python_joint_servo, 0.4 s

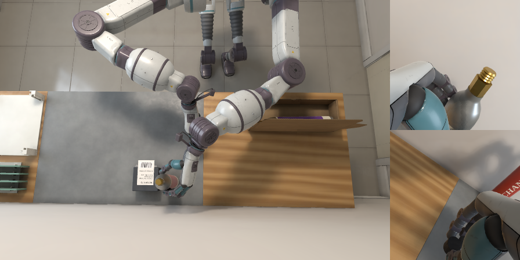R joints -30 120 65 123 61 -68 76, 721 -247 76, 0 0 -100, 99 -12 0, 16, tips 21 39 153, 35 79 155, 9 73 154. L joints 124 -3 -71 63 45 -52 104, 957 -374 275, 19 -79 -58, -97 -23 0, 53, tips 19 -21 153, 33 -94 155, 8 -94 154. Torso joints 270. Base. Camera 958 -240 1234, -19 0 -98, 10 99 -2
right.servo_j([-0.521, 2.090, 1.137, 2.146, 1.063, -1.194, 1.335])
right.gripper.move(0.016)
right.move_thumb(0.021, 0.039, 0.153)
right.move_index(0.035, 0.079, 0.155)
right.move_middle(0.009, 0.073, 0.154)
left.servo_j([2.171, -0.051, -1.231, 1.094, 0.783, -0.911, 1.812])
left.gripper.move(0.053)
left.move_thumb(0.019, -0.021, 0.153)
left.move_index(0.033, -0.094, 0.155)
left.move_middle(0.008, -0.094, 0.154)
torso.move(0.270)
base.move(0.000, 0.000, 0.000)

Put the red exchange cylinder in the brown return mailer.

right.servo_j([-0.456, 2.090, 1.186, 2.131, 1.169, -1.250, 1.272])
right.gripper.move(0.001)
right.move_thumb(0.025, 0.065, 0.144)
right.move_index(0.032, 0.063, 0.150)
right.move_middle(0.008, 0.063, 0.149)
left.servo_j([2.244, 0.083, -1.265, 1.245, 0.939, -0.921, 1.788])
left.gripper.move(0.038)
left.move_thumb(0.025, -0.059, 0.143)
left.move_index(0.032, -0.075, 0.150)
left.move_middle(0.008, -0.075, 0.149)
torso.move(0.271)
